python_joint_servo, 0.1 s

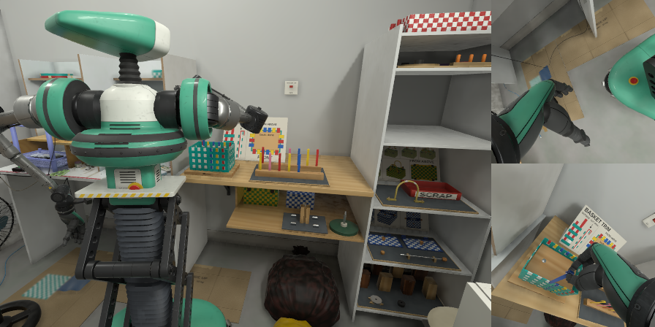R joints 76 41 -54 113 44 -105 68, 523 -153 1088, 4 -1 -100, 96 -28 4, 0, tips 15 39 124, 16 56 126, 7 45 63, -10 43 56, -22 42 50. L joints 57 84 -125 114 -159 30 -106, 146 365 639, -50 1 -87, -87 0 50, 96, tips 15 12 123, 21 -106 124, 4 -106 125, -13 -107 122, -28 -104 102. Torso joints 278. Base. Camera -808 -331 1281, 95 -3 -30, -3 -100 0
right.servo_j([1.323, 0.720, -0.951, 1.976, 0.767, -1.837, 1.183])
right.gripper.move(0.000)
right.move_thumb(0.015, 0.039, 0.124)
right.move_index(0.016, 0.056, 0.126)
right.move_middle(0.007, 0.045, 0.063)
right.move_ring(-0.010, 0.043, 0.056)
right.move_little(-0.022, 0.042, 0.050)
left.servo_j([1.002, 1.461, -2.179, 1.983, -2.767, 0.532, -1.847])
left.gripper.move(0.096)
left.move_thumb(0.015, 0.012, 0.123)
left.move_index(0.021, -0.106, 0.124)
left.move_middle(0.004, -0.106, 0.125)
left.move_ring(-0.013, -0.107, 0.122)
left.move_little(-0.028, -0.104, 0.102)
torso.move(0.278)
base.move(0.000, 0.000, 0.000)

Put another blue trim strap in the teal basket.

right.servo_j([1.313, 0.719, -0.963, 1.981, 0.747, -1.835, 1.195])
right.move_thumb(0.017, 0.051, 0.120)
right.move_index(0.018, 0.044, 0.122)
right.move_ring(-0.010, 0.044, 0.055)
